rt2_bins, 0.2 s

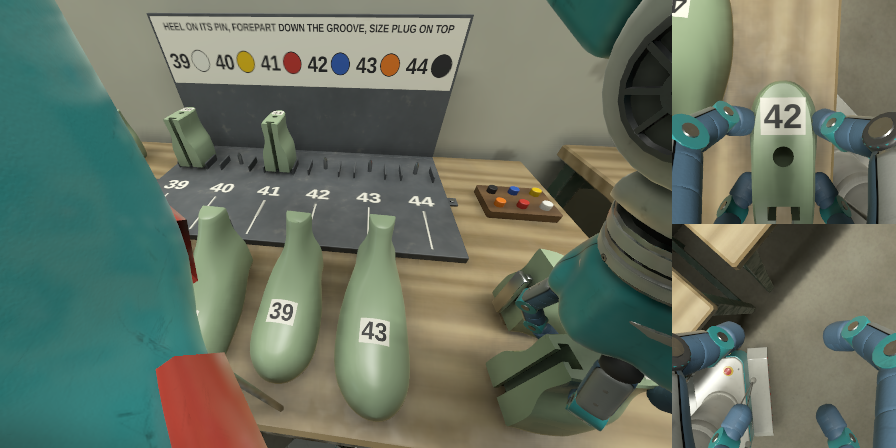R 383 -325 225, 31 -1 -95, -72 -66 -23, 65, tips 0 -40 123, 39 0 123, 0 39 123, -39 0 123. L 326 -14 109, 26 -25 -93, -1 -97 26, 48, tips 0 30 123, 31 0 124, 0 -31 124, -31 0 124. Base. Head 51 43. Camera 128 64 313, 46 57 -68, 78 -63 0

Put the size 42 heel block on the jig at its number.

0 128 128 128 128 128 128 121 128 128 128 128 128 128 128 128 128 128 128 128 128 128 123 128 128 128 193 128 123 125 120 128 123 128 137 123 136 128 123 128 128 128 128 128
